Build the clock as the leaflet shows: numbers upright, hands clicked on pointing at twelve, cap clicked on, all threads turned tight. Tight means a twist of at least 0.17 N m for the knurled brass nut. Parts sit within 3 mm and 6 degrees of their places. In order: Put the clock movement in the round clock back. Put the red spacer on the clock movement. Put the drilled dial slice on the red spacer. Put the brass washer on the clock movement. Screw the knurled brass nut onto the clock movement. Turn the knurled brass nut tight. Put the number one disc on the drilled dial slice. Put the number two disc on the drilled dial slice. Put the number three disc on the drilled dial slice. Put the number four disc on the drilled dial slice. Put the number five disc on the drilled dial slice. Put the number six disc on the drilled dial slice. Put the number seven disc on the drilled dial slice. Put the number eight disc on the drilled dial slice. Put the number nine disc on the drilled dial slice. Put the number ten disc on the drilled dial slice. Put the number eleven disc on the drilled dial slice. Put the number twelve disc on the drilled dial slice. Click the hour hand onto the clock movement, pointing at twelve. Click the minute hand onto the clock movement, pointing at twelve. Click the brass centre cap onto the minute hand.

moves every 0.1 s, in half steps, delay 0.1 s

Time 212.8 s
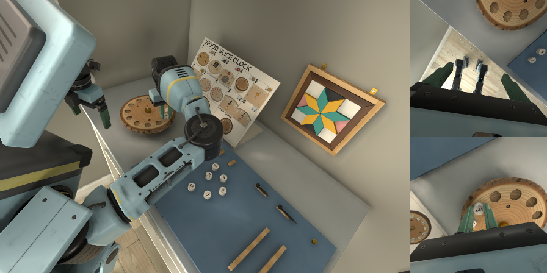C547 R477641403500600500415500448022e511592334 L425615366501600500591500460110e361578404

hold
hold
R500502500500500500510
hold
hold
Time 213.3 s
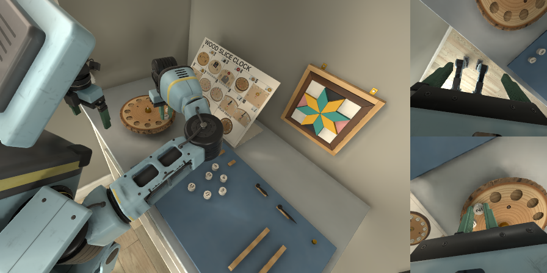C547 R477642403500600500415500448027e511592334 L425615366501600500591500460110e360578404

hold
R500490500
R500474500
R505464485500488500500
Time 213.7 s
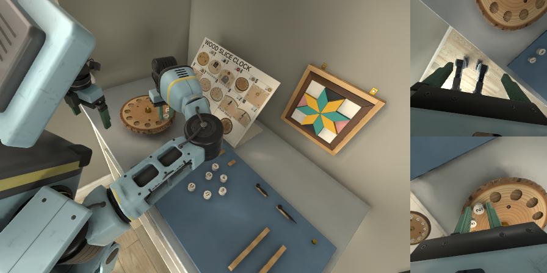C547 R477640403500600500415500448032e511592334 L425615366501600500591500460110e360578404

R514466460500466500500
R525478438500448500500
R533494425500436500500
R533504420500430500500
